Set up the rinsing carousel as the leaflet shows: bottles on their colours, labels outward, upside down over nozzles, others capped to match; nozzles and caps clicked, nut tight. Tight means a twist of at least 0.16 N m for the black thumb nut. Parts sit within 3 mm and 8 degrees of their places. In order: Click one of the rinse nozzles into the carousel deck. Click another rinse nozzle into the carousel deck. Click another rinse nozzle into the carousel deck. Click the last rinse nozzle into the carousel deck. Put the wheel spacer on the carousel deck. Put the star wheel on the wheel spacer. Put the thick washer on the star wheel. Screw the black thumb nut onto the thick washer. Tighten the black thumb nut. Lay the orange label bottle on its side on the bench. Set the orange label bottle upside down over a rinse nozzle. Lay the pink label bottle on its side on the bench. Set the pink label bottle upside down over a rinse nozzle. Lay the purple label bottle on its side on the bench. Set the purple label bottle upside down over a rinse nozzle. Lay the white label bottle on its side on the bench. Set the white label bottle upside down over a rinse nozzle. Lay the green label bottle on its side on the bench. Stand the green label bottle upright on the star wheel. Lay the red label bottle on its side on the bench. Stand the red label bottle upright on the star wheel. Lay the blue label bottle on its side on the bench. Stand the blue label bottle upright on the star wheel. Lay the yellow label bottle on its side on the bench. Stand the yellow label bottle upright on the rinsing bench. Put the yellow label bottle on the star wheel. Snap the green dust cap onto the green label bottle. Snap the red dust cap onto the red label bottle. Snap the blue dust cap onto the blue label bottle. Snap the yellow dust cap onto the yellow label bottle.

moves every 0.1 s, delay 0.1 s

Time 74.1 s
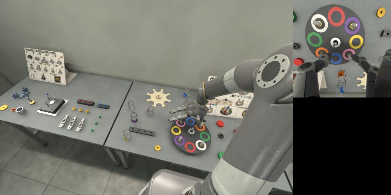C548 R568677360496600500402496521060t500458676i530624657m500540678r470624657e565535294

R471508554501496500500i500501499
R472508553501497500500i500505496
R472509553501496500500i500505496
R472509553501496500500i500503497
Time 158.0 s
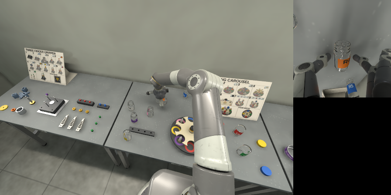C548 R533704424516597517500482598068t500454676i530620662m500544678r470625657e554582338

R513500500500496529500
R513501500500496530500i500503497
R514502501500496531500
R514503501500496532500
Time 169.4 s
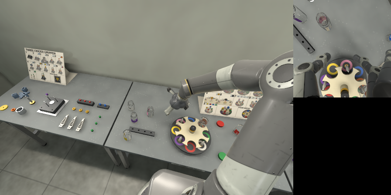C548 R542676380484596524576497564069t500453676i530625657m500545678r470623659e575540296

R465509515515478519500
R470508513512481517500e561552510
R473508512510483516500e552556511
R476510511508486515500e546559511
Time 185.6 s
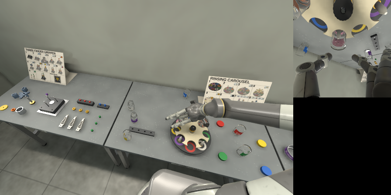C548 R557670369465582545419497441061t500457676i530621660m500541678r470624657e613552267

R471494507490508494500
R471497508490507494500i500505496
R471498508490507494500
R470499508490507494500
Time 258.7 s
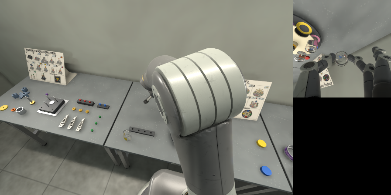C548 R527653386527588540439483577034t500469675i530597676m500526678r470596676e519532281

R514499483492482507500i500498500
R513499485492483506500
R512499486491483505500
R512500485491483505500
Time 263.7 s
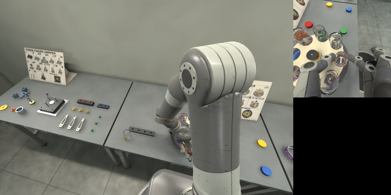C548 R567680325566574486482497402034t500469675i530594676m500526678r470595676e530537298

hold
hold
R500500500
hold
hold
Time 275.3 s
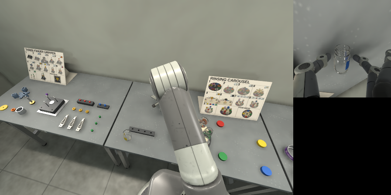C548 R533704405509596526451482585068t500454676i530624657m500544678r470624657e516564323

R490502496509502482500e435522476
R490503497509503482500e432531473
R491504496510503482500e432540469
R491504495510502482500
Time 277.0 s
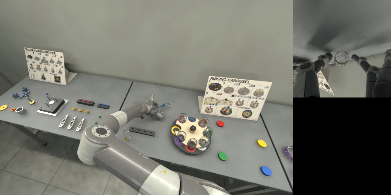C548 R526705402558566548449484584058t500458676i530624657m500539678r470624657e459603292

Rt500505500m500494500
Rt500505500m500494500
Rt500505500m500494500
Rt500505500m500494500
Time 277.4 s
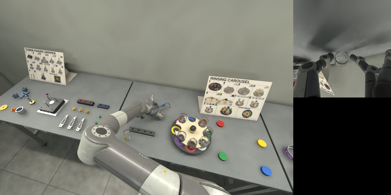C548 R526705402558566548449484584046t500464676i530624657m500533678r470624657e459603292

Rt500505500m500494500
Rt500505500m500494500
Rt500505499i500499501m500492498r500499501
Rt500513496i500493506m500480493r500494505
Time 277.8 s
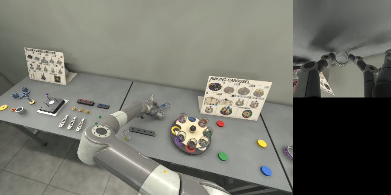C548 R526705402558566548449484584038t500468676i530624657m500529679r470624657e459603292

Rt500520493m500469487r500493506
Rt500521492i500492506m500468486r500492506
R501496499499500501500t500522492i500492506m500467486r500492506
R503483499498502504500t500521493i500492506r500492506
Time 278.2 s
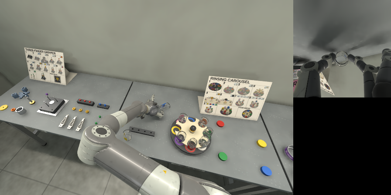C548 R526705402558566548449484584035t500469675i530618663m500527678r470618662e459603292

R506470498497503507500i500492505r500492505
R510462495495504510500i500492505r500492505e525443509
R515458493494506512500i500492505r500492505e534437509
R517456492494506512500i500492505r500492505e542436509
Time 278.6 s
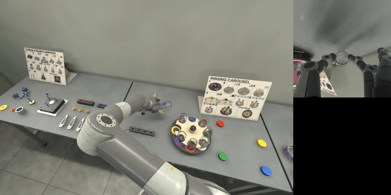C548 R528694400553573543454483587034t500470675i530608669m500527678r470608669e466586294

R519456492494506513500i500492505r500492505e546439505
R521456491494507514500i500494503r500492504e551443503
R523457490493507516500e557447501
R526463488493508518500
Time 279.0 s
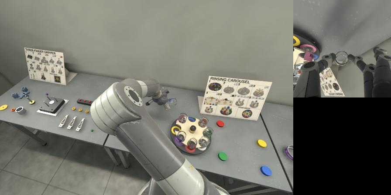C548 R536675396540586532465482592034t500470675i530599675m500527678r470599674e486559297

R529470487493508520500i500497501r500497501
R530478486492508521500
R532484486492508522500
R531490486494508523500
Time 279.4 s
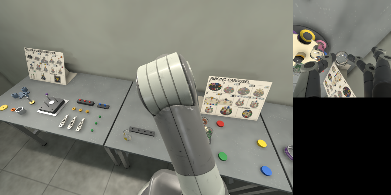C548 R547662390517597519481484597034t500470675i530596676m500527678r470595676e512542297

R530495486495508523500
R530500485495508522500
R531503485495507522500
R531505485496507523500e539510520
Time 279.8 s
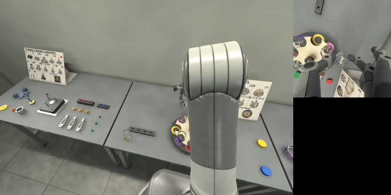C548 R560659383486598511497489599034t500470675i530595676m500527678r470594676e533538301

R531507485498507524500e541513521
R531509485498506524500
R533512484499506524500
R531516485500506523500
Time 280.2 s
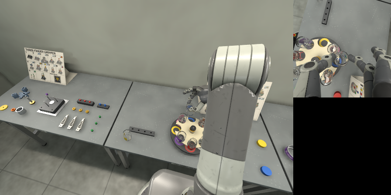C548 R572662376454588510510494599034t500470675i530595676m500527678r470594676e551543309

R520518489500505516500
R509516495500503508500
R502510498
hold
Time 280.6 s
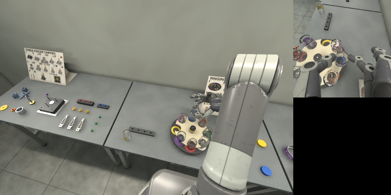C548 R581668372435575514517497598034t500470675i530595676m500527678r470594676e567552315

R501501499
hold
R500500500
hold
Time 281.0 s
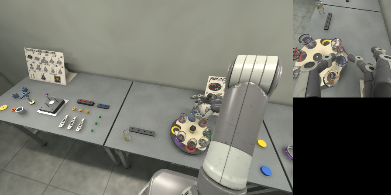C548 R581669372435575514518497598034t500470675i530595676m500527678r470594676e568553316

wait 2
R500501500
R499502501500500501500
R499503501
R500504500
R501505500
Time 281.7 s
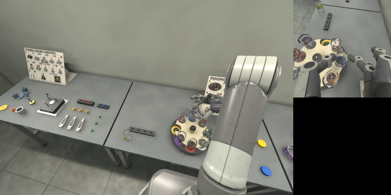C548 R581670372434574514518497598034t500470675i530595676m500527678r470594676e569553316

R500506500
R500506500
R500505499
R500505499
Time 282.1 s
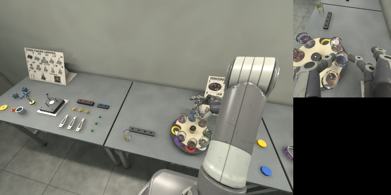C548 R581673372434574514518498598034t500470675i530595676m500527678r470594676e569555317

R500505500
R500505500
R500506499
R500506499
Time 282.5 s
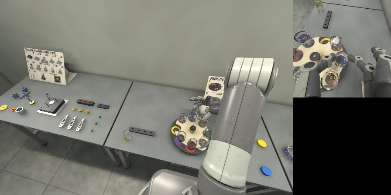C548 R581675372434574514518497598034t500470675i530595676m500527678r470594676e570556318

R500505500
R500505500e497504504
R500505499
R500505499
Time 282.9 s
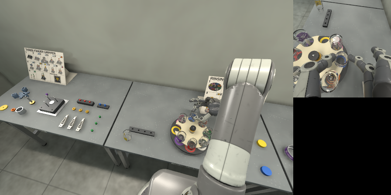C548 R581677372434574514518497598034t500470675i530595676m500527678r470594676e570557320

R500505499
R500506500
R500505500
R500503499
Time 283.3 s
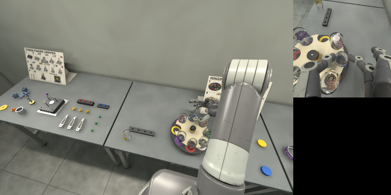C548 R581680371434574514518497598034t500470675i530595676m500527678r470594676e570559321

hold
R500503500
hold
R500500500
hold
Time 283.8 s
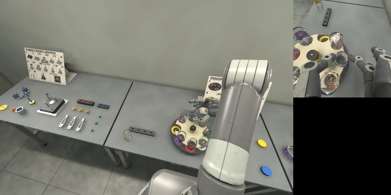C548 R581680371434574514518497598034t500470675i530595676m500527678r470594676e570559321

hold
hold
R500500500
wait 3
Rt500519494m500470488
Rt500508498m500486496
Rt500499500m500500501
Rt500498500m500502500
Rt500497500m500503500
Rt500497500m500503499
Rt500490500i500511494m500510500r500511494
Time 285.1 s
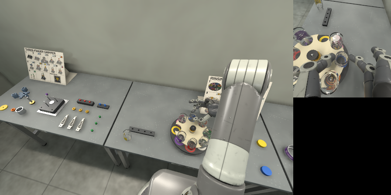C548 R581680371434574514518497598039t500467676i530595676m500530678r470594676e570559321

Rt500485500i500517491m500516500r500520489
Rt500488500i500517490m500513500r500520489
Ri500516489r500515490
Ri500514490r500512491
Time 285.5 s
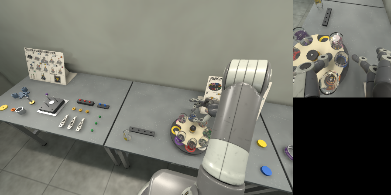C548 R581680371434574514518497598064t500456676i530610669m500543678r470611668e570559321

Ri500511491r500509492
Rr500507494
R500490500500499500500
R499477500500497500500i500502499
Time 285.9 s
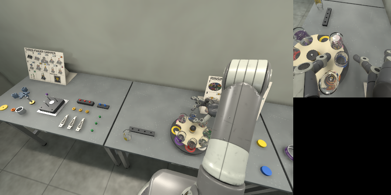C548 R581680371434574514518497598069t500453676i530623658m500545678r470622658e570559321

R487472498500491500500
R471475497500483500500
R456485497499478501500
R446496495499474501500e478499505
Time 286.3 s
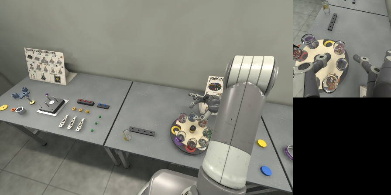C548 R575669370433574505504497600069t500453676i530625657m500545678r470624657e566553317

R442504493500473501500e475503509
R440507493499473501500
R441508493499473501500
R441507494500473501500
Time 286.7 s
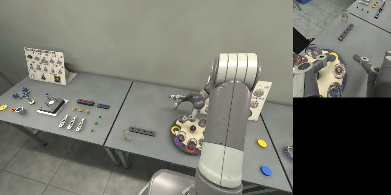C548 R550670367436573478465498593069t500453676i530625657m500545678r470624657e556553319

R440507493499473501500
R440508493499473501500e467512511
R441508493500474500500e464513510
R440507492499474500500e465515508
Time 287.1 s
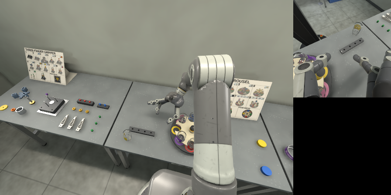C548 R524673364450572452429498571069t500453676i530625657m500545678r470624657e543558324

R440507492499474501500e464518508
R440508492499474501500
R439507492500474500500
R440507491500474500500
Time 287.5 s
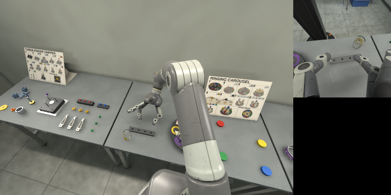C548 R498676360473571435407498537069t500453676i530625657m500545678r470624657e527565328

R442509491499474501500
R445511492499476501500
R460513494500483500500
R478515496500491500500
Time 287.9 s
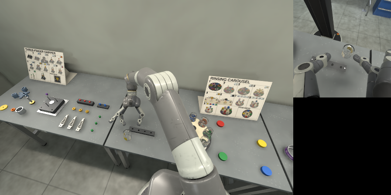C548 R473680356500571429400498498069t500453676i530625657m500545678r470624657e510579330

R492512498500497500500e489512500
R498506500500499501500
hold
R501501500
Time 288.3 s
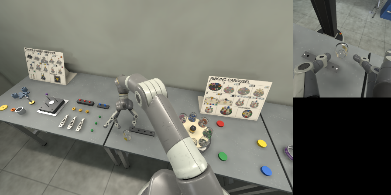C548 R467685355507570429401498488069t500453676i530625657m500545678r470624657e504585330

hold
hold
hold
R501515492t500505500m500495500
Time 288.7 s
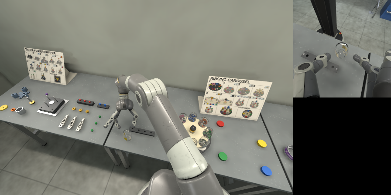C548 R467685355506571429401497489069t500453676i530625657m500545678r470624657e504585330

R502529484
R502531481m500495500
R502524483501500500500t500505500m500495500
R502515488t500505500m500495500
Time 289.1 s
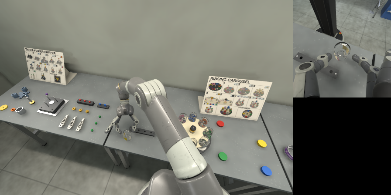C548 R467695350506570429401497489061t500457676i530625657m500541678r470624657e503587331

R501508493t500505500m500495500
R501503497t500505500m500495500
Rt500505500m500495500
Rt500505500m500495500
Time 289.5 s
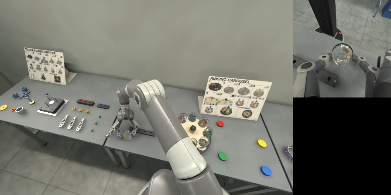C548 R468700346506571430401498489051t500461676i530625657m500536678r470624657e503587330

R501498501501501500500t500502500m500496499
R504490502505503501500t500507498i500497503m500487496r500496503
R509481503510506502500t500512497i500493506m500479494r500494505
R516480506515509503500t500514496i500493506m500477493r500492506e515448479
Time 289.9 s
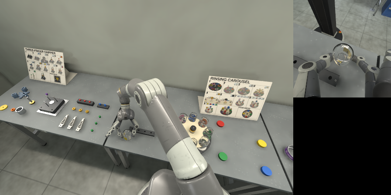C548 R469698346504573432400497491047t500463676i530624657m500534678r470623658e504583329

R521485508519511503500t500515496i500492506r500492506
R523489509520511502500i500492506r500492506
R525490510520511502500t500515496i500492506r500492505
R526491511521512501500i500492505m500477493r500492505
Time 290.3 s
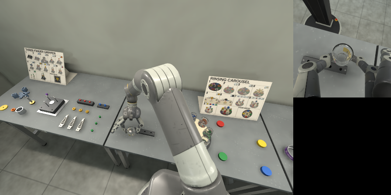C548 R476692350492588453400494505045t500464676i530615665m500533678r470614665e511561319

R526493511522512500500i500492505r500492505
R525496510522511499500i500493504r500493504
R524498510522510499500i500492504r500494504
R524499511522510498500i500493504r500494504
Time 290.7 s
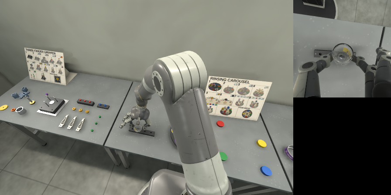C548 R488690355486598486403489521045t500464676i530606671m500532678r470605670e518545306

R524500510522510496500i500494503r500494503
R524502510521510495500i500494503r500493504
R523505510521510495500
R523508511522510493500
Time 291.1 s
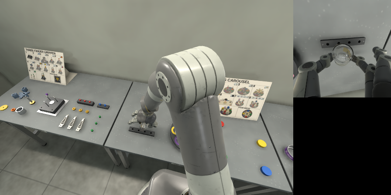C548 R499690361491598520407485532045t500464676i530598675m500532678r470598674e519539296

R523511511522510492500
R523514512522510491500e444525493
R525517513521510489500e438537497
R522520512520509489500e437547499
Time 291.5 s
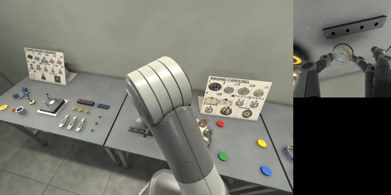C548 R510694366506586550411482542045t500464676i530596676m500532678r470595676e502544292

R518522510517507489500
R512520507511504492500
R504517503505502496500
R500511500
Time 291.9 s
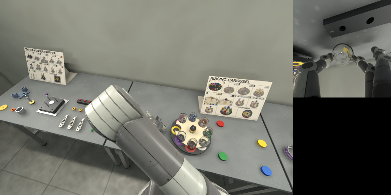C548 R519702371524571567414484548045t500464676i530595676m500532678r470595676e481562293

hold
hold
hold
Rt500512497i500499500m500482495
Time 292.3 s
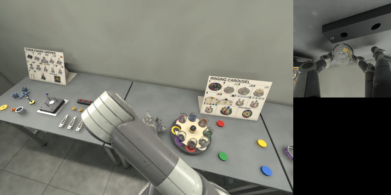C548 R519704371525569567414484548045t500464676i530595676m500532678r470595676e477566293

Rt500505499m500493499
Rt500499500i500501500m500501500
Rt500498500i500501500m500502500
Rt500496500m500503500
Rt500496500m500503500
